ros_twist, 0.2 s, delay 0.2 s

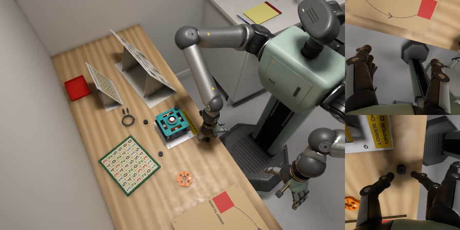R 428 -108 40, -6 0 -100, -98 16 6, 36, tips 0 -28 145, 23 101 131, 0 26 147, -23 103 129. L 440 283 276, 0 0 -100, 0 -100 0, 126, tips 0 76 145, 23 -74 147, 0 -74 147, -23 -74 147. Base. Camera 887 263 1222, -29 -43 -86, -80 60 -4

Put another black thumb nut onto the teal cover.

right_twist: {linear: {x: -0.001, y: -0.003, z: -0.031}, angular: {x: 0.00, y: 0.00, z: 0.00}}
right_gripper: {position: 0.037}
right_thumb: {thumb_x: 0.000, thumb_y: 0.000, thumb_z: 0.000}
right_index: {index_x: 0.000, index_y: 0.000, index_z: 0.000}
right_middle: {middle_x: 0.000, middle_y: 0.000, middle_z: 0.000}
right_ring: {ring_x: 0.000, ring_y: 0.000, ring_z: 0.000}
left_twist: {linear: {x: 0.000, y: 0.000, z: 0.000}, angular: {x: 0.00, y: 0.00, z: 0.00}}
left_gripper: {position: 0.126}
left_thumb: {thumb_x: 0.000, thumb_y: 0.000, thumb_z: 0.000}
left_index: {index_x: 0.000, index_y: 0.000, index_z: 0.000}
left_middle: {middle_x: 0.000, middle_y: 0.000, middle_z: 0.000}
left_ring: {ring_x: 0.000, ring_y: 0.000, ring_z: 0.000}
cmd_vel: {linear: {x: 0.000, y: 0.000}, angular: {z: 0.00}}
